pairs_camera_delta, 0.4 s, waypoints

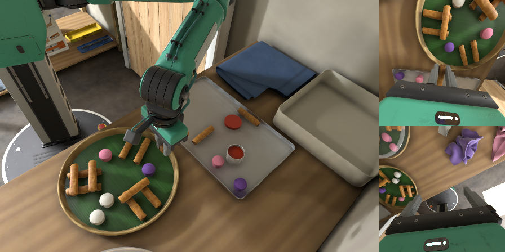R -470 109 412, -7 60 79, -92 27 -28, 110. L -63 53 673, -7 60 80, -65 -63 42, 18. Base. Camera 1475, 6 -61 -79

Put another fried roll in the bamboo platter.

R: position x=-1 y=+0 z=+0 rotation rx=+0.0 ry=+0.0 rz=+0.0 | L: position x=-70 y=+110 z=-75 rotation rx=-0.3 ry=-0.9 rz=-1.1 grip=-1 | base forward=+0 left=+0 turn_left=+0.0
